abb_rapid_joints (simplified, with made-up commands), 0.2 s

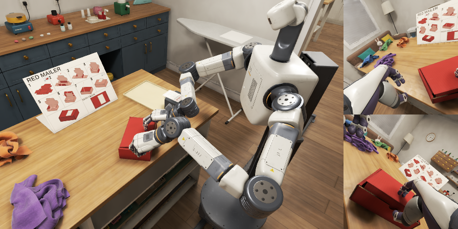R joints 63 14 -88 104 7 -96 91, 556 30 908, 34 -4 -94, 93 -10 34, 45, tips 15 19 124, 24 77 125, 6 79 125, -10 41 62, -21 40 56. L joints 60 60 -61 113 51 -63 63, 584 229 987, 10 -25 -96, -99 -8 -8, 24, tips 15 -27 124, 24 -66 125, 6 -66 125, -10 -40 66, -21 -39 60. Torso joints 703. Base. Camera 512 856 1683, -4 -77 -63, -100 1 5
T_ROB_R: MoveAbsJ [63.4,13.5,-88.1,104.0,6.9,-96.3,91.4], v10, fine, tool0;
T_ROB_R: g_MoveTo 44.6;
T_ROB_R: Set_thumb [14.7,18.7,123.6];
T_ROB_R: Set_index [23.7,77.3,125.4];
T_ROB_R: Set_middle [6.3,79.4,125.3];
T_ROB_R: Set_ring [-9.7,40.7,61.9];
T_ROB_R: Set_little [-20.9,39.6,55.7];
T_ROB_L: MoveAbsJ [60.1,59.9,-60.5,113.4,50.5,-63.2,62.8], v10, fine, tool0;
T_ROB_L: g_MoveTo 23.7;
T_ROB_L: Set_thumb [14.7,-27.2,124.3];
T_ROB_L: Set_index [23.8,-66.0,125.2];
T_ROB_L: Set_middle [6.2,-65.9,125.2];
T_ROB_L: Set_ring [-10.0,-40.1,65.8];
T_ROB_L: Set_little [-21.4,-39.2,59.5];
Set_torso [703.5];
Set_base [0.0,0.0,0.0];

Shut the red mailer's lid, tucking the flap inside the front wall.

T_ROB_R: MoveAbsJ [63.1,13.6,-84.7,102.6,13.7,-95.3,88.5], v80, fine, tool0;
T_ROB_R: g_MoveTo 43.0;
T_ROB_R: Set_thumb [14.8,18.8,123.6];
T_ROB_R: Set_index [23.2,75.9,125.3];
T_ROB_R: Set_middle [6.2,76.2,124.5];
T_ROB_R: Set_ring [-9.8,40.8,61.8];
T_ROB_R: Set_little [-20.6,39.6,55.6];
T_ROB_L: MoveAbsJ [60.0,59.8,-60.5,113.4,50.3,-63.1,63.1], v10, fine, tool0;
T_ROB_L: g_MoveTo 24.1;
T_ROB_L: Set_thumb [14.7,-26.9,124.1];
T_ROB_L: Set_index [24.2,-66.2,125.5];
T_ROB_L: Set_middle [6.2,-66.1,125.3];
T_ROB_L: Set_ring [-9.7,-40.3,65.2];
T_ROB_L: Set_little [-21.2,-39.2,59.6];
Set_base [0.0,0.1,0.0];
